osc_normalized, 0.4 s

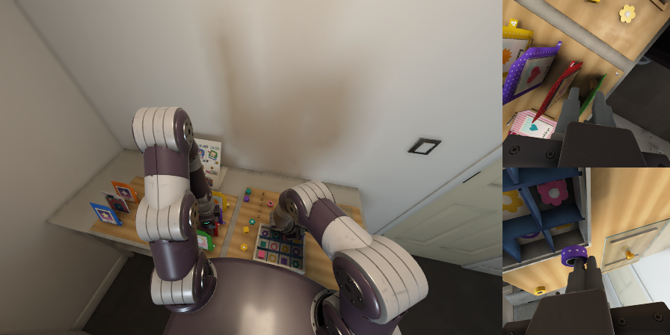R 364 -145 930, 23 -55 -80, 97 10 21, 4. L 284 246 1020, 1 0 -100, -93 -36 -1, 20. Base. Camera 19 18 1711, 65 14 -74, 21 -98 0

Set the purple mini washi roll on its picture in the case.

[-0.309, 0.007, -0.020, -0.007, -0.187, -0.137, 0.91, 0.000, 0.000, 0.000, 0.000, 0.000, 0.000, 0.58, 0.000, 0.000, 0.000]
